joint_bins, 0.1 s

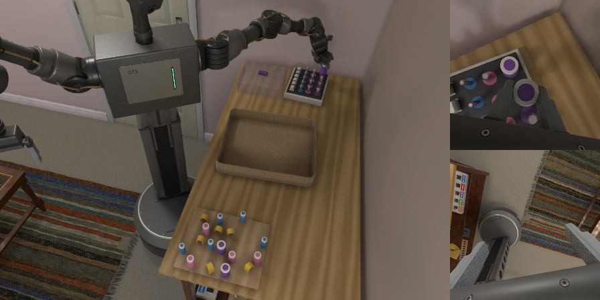R joints -18 139 28 107 -75 44 133, 431 -423 472, 0 0 -100, 0 -100 0, 110. L joints 96 129 -106 51 -53 -11 -61, -147 945 157, -15 48 -87, 95 30 0, 32. Torso joints 859. Base. Camera 1154 -26 1194, -63 19 -75, 29 96 1

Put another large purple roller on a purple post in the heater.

128 128 128 128 128 128 128 255 132 127 123 126 131 128 127 61 128 128 128 128
